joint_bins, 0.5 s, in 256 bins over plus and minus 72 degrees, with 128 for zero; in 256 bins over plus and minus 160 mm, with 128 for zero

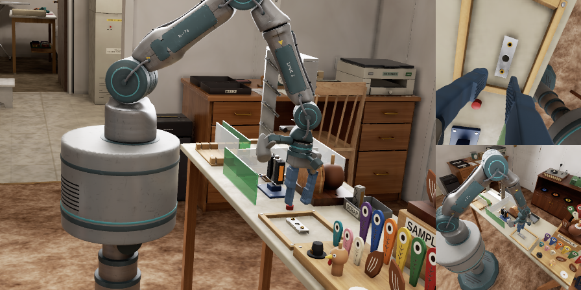R joints 50 43 111 -7 30 -113, 334 -380 70, -10 2 -100, -93 35 10, 36. Torso joints 204. Base. Camera -861 -1468 658, 62 74 -26, 78 -63 7

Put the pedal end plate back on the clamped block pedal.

134 135 122 129 127 121 103 128 128 128 128
